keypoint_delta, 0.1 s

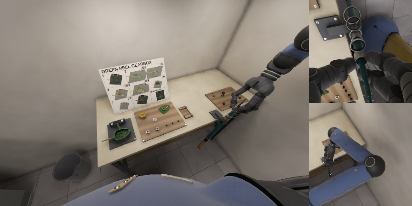R 440 440 348, -37 90 -23, 18 -17 -97, 7, tips 0 -18 176, 15 18 178, -15 5 176. Base. Camera 592, 0 75 66, 100 1 0

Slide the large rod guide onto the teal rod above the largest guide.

R499503500502498493500501507t500506498i500491497m500500500 B500500500
